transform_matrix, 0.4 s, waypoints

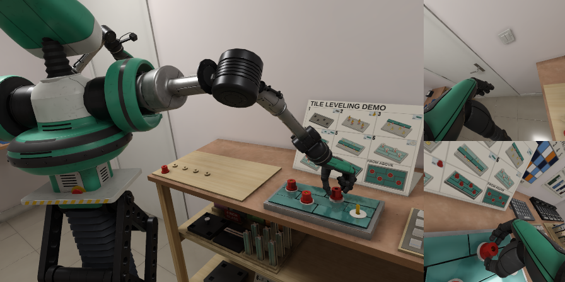R 147 -732 919, 0 0 -100, 37 -93 0, 35, tips 15 22 124, 24 72 126, 6 71 125, -10 41 66, -22 39 59. L 547 61 1295, 0 0 -100, -100 0 0, 96, tips 15 12 123, 21 -106 124, 4 -106 125, -13 -107 122, -28 -104 102. Base. Camera -705 -555 1412, 92 21 -33, 18 -97 -13
right matrix: 0.930 0.368 0.003 0.147 0.368 -0.930 -0.003 -0.732 0.002 0.004 -1.000 0.919; gripper: 0.035; thumb: 0.015 0.022 0.124; index: 0.024 0.072 0.126; middle: 0.006 0.071 0.125; ring: -0.010 0.041 0.066; little: -0.022 0.039 0.059
left matrix: -0.001 -1.000 -0.001 0.547 -1.000 0.001 -0.001 0.061 0.001 0.001 -1.000 1.295; gripper: 0.096; thumb: 0.015 0.012 0.123; index: 0.021 -0.106 0.124; middle: 0.004 -0.106 0.125; ring: -0.013 -0.107 0.122; little: -0.028 -0.104 0.102
base: 0.000 0.000 0.000

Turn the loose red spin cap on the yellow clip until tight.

right matrix: 0.642 0.767 0.006 0.147 0.767 -0.642 -0.003 -0.735 0.002 0.007 -1.000 0.918; thumb: 0.015 0.021 0.124; little: -0.021 0.040 0.059
left matrix: 0.000 -1.000 -0.001 0.548 -1.000 0.000 -0.001 0.060 0.001 0.001 -1.000 1.295
